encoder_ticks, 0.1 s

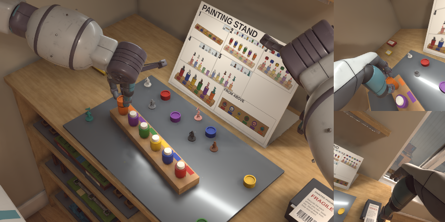R joints 105 55 -92 115 54 -74 72, 704 -208 399, 12 1 -99, 99 -10 12, 119, tips 21 -14 152, 30 130 154, 6 130 155. L joints 77 57 -93 112 45 -102 134, 584 358 103, 0 0 -100, -24 -97 0, 21, tips 22 -37 152, 34 -77 154, 8 -80 154. Torso joints 561. Camera 55 -473 997, 46 55 -70, 76 -64 0
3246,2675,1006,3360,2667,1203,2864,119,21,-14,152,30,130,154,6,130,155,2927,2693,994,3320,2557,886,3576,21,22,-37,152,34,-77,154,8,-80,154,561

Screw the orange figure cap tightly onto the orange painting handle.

3249,2673,1008,3359,2667,1200,2863,119,21,-14,152,30,130,154,6,130,155,2947,2779,938,3389,2433,1104,3312,7,25,-64,144,32,-65,150,8,-65,148,560
